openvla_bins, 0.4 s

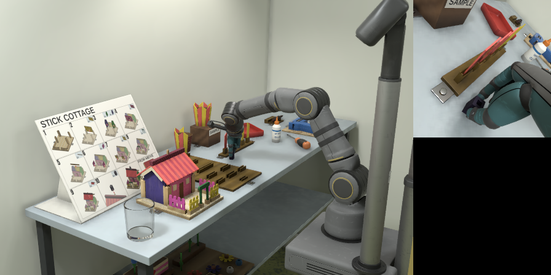R 95 59 1928, -13 93 35, 41 -27 87, 3, tips 13 28 104, 13 51 105, 5 37 62. Base. Camera 653, 0 -95 -30

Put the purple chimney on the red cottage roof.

129 121 126 128 128 128 0 131 142 116 132 114 115 128 128 125 128 128 128
